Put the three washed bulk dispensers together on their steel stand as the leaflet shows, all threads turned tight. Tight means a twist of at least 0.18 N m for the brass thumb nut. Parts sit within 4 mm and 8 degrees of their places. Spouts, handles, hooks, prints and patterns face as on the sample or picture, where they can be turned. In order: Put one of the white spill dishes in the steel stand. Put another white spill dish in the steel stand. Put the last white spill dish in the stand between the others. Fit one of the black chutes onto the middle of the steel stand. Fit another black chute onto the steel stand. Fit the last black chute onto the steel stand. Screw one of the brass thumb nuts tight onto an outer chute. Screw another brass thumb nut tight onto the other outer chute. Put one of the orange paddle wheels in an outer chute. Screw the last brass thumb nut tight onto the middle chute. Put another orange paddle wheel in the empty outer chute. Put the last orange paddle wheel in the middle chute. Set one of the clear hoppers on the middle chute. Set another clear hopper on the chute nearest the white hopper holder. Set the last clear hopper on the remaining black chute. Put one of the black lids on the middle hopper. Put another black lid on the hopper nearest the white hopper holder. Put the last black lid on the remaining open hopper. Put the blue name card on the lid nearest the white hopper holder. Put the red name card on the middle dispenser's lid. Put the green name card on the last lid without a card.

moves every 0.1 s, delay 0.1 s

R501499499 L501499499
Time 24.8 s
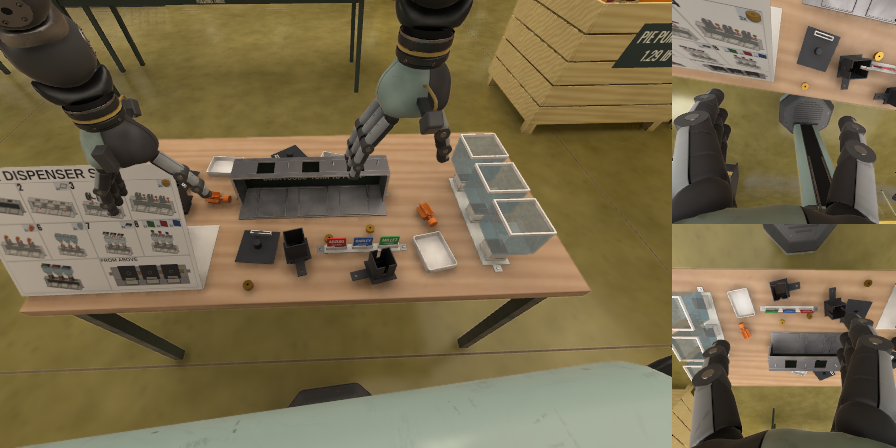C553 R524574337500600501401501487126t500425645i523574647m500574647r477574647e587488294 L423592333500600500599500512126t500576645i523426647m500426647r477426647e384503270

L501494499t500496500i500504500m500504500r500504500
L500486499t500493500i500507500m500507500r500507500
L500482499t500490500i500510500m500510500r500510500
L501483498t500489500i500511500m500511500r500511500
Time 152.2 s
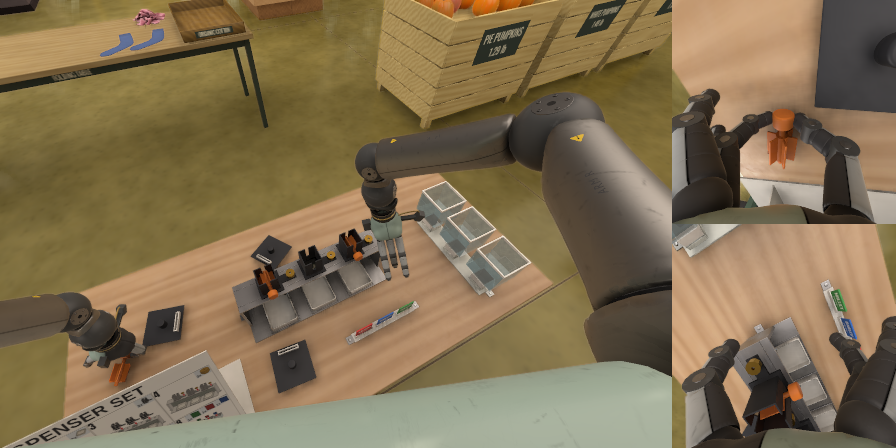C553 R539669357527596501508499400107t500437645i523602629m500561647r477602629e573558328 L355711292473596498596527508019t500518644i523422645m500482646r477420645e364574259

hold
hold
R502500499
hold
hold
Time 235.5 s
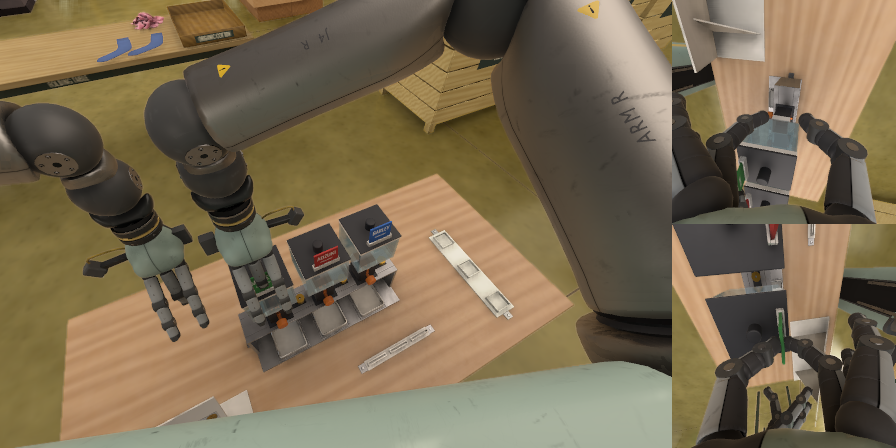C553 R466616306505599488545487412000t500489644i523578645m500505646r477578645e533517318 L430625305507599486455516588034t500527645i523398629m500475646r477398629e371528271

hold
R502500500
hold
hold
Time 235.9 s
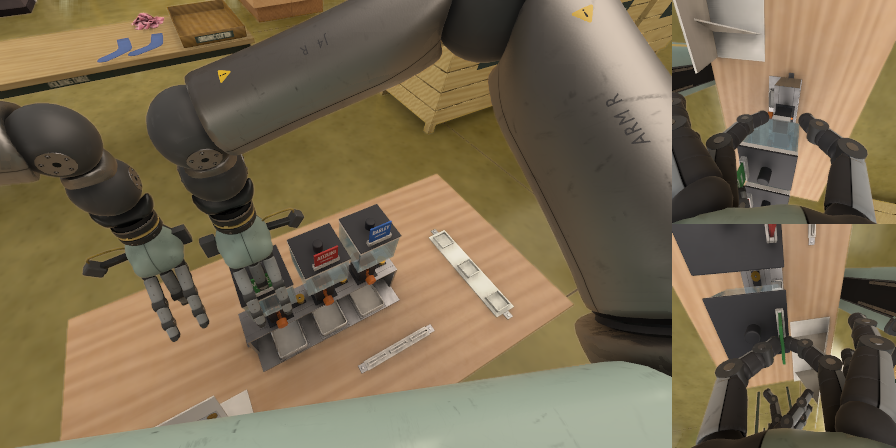C553 R466617306505599488545487412000t500489644i523578645m500505646r477578645e533518318 L430625305507599486455516588034t500527645i523398629m500475646r477398629e371528271

hold
Rt500506498m500492497
Rt500500501m500499500
Rt500499500m500501500
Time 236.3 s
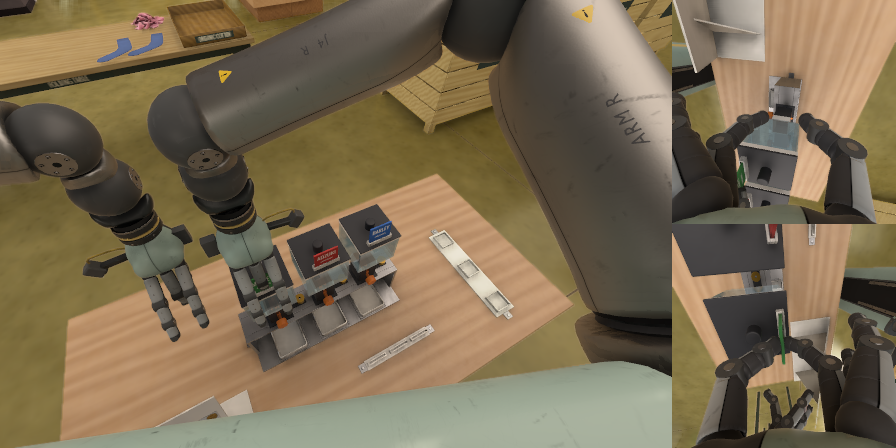C553 R466617306505599488545487412000t500489644i523578645m500506646r477578645e533518318 L430625305507599486455516588034t500527645i523398629m500475646r477398629e371529271

hold
Rt500499499m500500499
Rt500499499m500501499
Rt500496499m500504499
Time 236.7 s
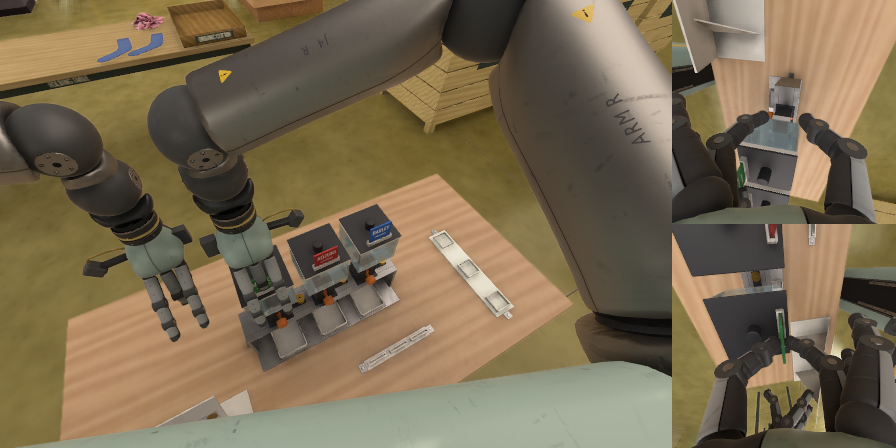C553 R466617306505599488545487412002t500488644i523578645m500508646r477578645e533518318 L430625305507599486455516588034t500527645i523398629m500475646r477398629e371529271

Rt500495500
Rt500497500i500503499m500504500r500503499
Rt500498501i500514492m500504501r500513492
Rt500500501i500517490r500517490
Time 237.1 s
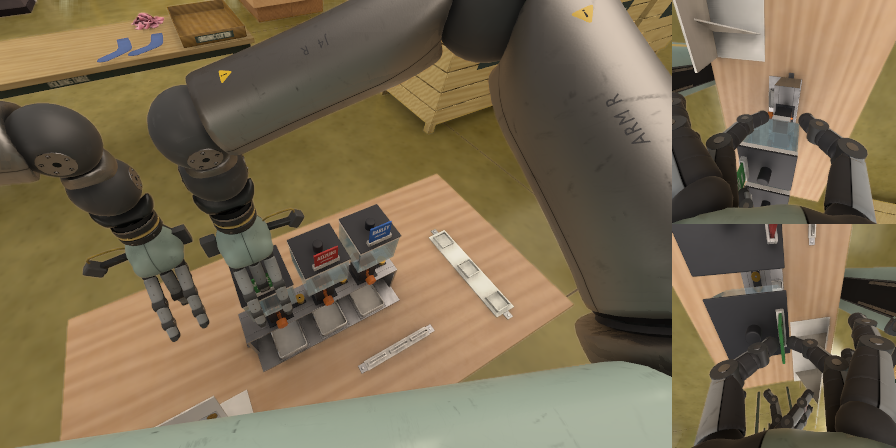C553 R466617306505599488545487412009t500484644i523579645m500511645r477579645e533518318 L430625305507599486455516588034t500527645i523398629m500475646r477398629e371529271

Ri500517489m500503501r500517489
Ri500512491r500513491
Ri500508493r500508493
Ri500505495r500505495
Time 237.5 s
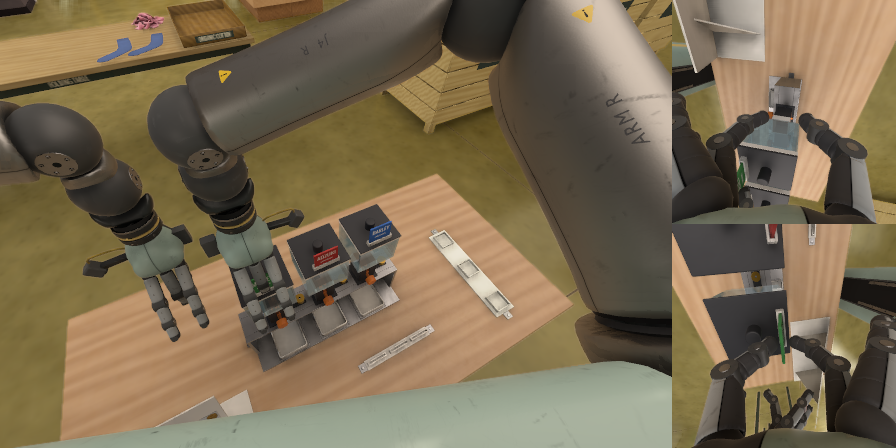C553 R466617306505599488545487412013t500484645i523597634m500514646r477597634e533518318 L430625305507599486455516588034t500527645i523398629m500475646r477398629e371528271

R502499498i500504497r500503497
R502499497
R502499496
R502499496
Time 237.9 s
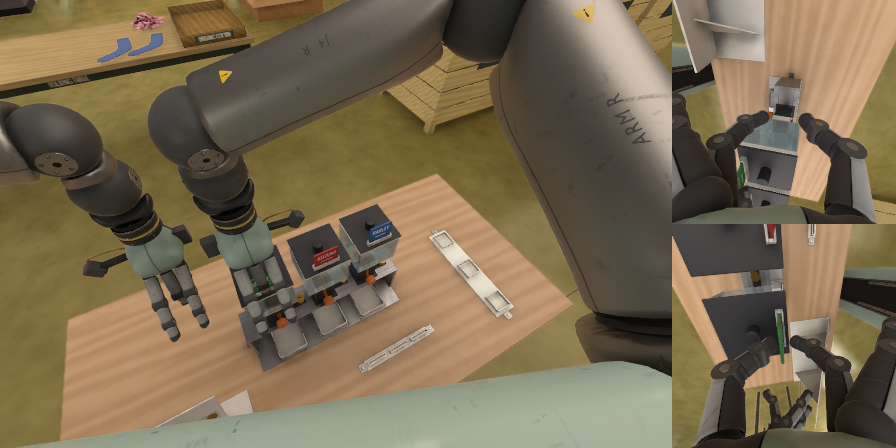C553 R466617305505599488545487412013t500484645i523603629m500514646r477602629e533518318 L430625305507599486455516588034t500527645i523398629m500475646r477398629e371529271

R503499497
hold
R502500498
hold
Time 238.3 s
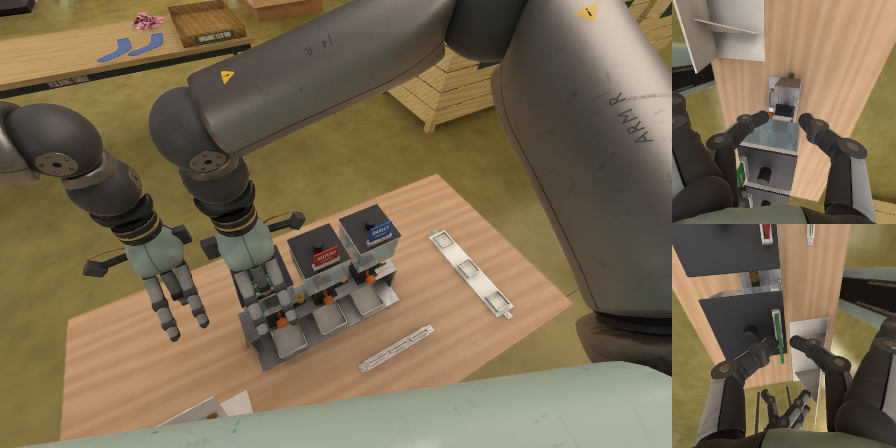C553 R467617305505599488545487412013t500484645i523603629m500514646r477602629e533517318 L430625305507599486455516588034t500527645i523398629m500475646r477398629e371529271

R501499499
R500499500
R500499501
hold
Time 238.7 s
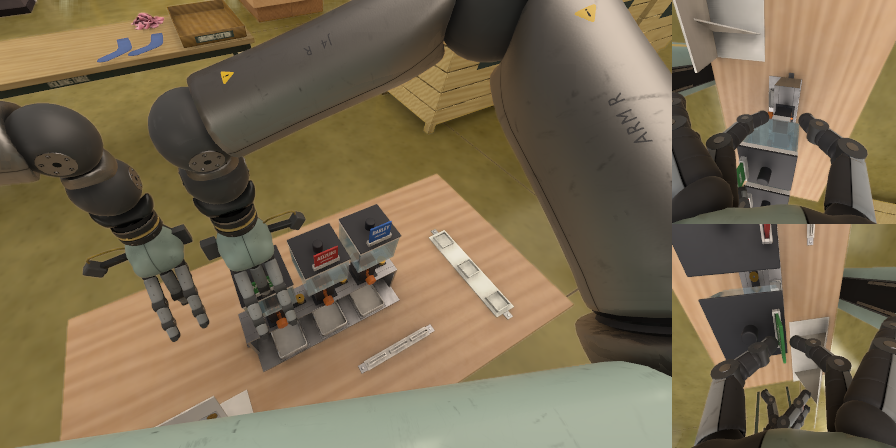C553 R466617305505599488545487412013t500484645i523603629m500514646r477602629e533518318 L430625305507599486455516588034t500527645i523398629m500475646r477398629e371529271

hold
hold
R502489499t500496500m500504500
R503479498t500492500m500507500
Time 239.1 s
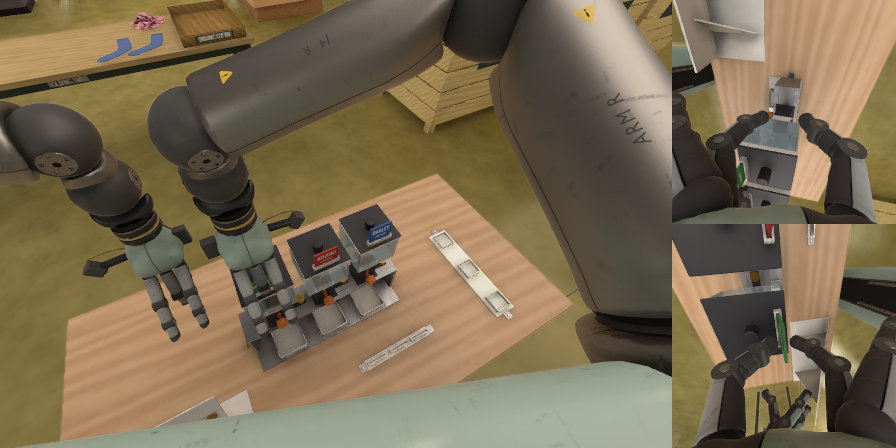C553 R466617305505599488545487412013t500484645i523602629m500514646r477602629e533518318 L430625305507599486455516588034t500527645i523398629m500475646r477398629e371528271

R511476495t500489500m500510500
R523479491t500488500m500512500
R536486486t500487500m500513500
R546494481t500487500m500513500e539494504
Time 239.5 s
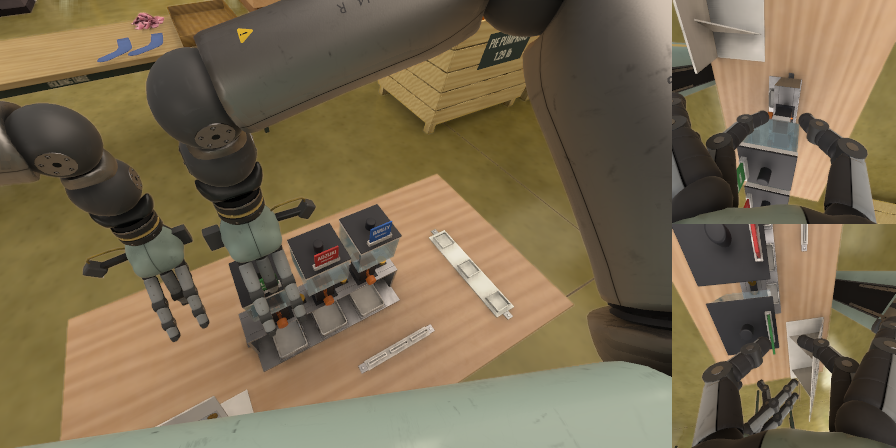C553 R473608303505599488545487412034t500474645i523602629m500525647r477602629e540512317 L430625305508599486455516588034t500527645i523398629m500475646r477398629e371528271

R551502478t500487500m500512500e541498504
R552507477t500491500e541503505
R548508478e538505504
R543508481e534505501
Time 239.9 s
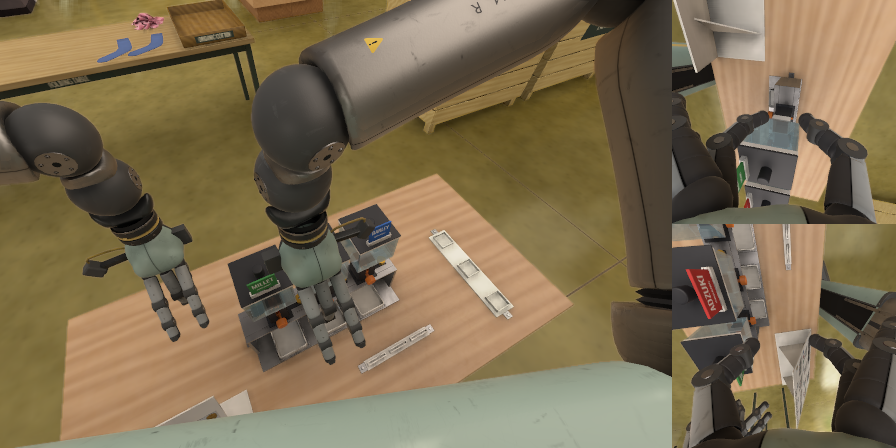C553 R494609294504599488545488412059t500461645i523602629m500538647r477602629e557511319 L430625305507599486455516588034t500527645i523398629m500475646r477398629e370529271

R535508484
R525507488
R513503494
R504501498
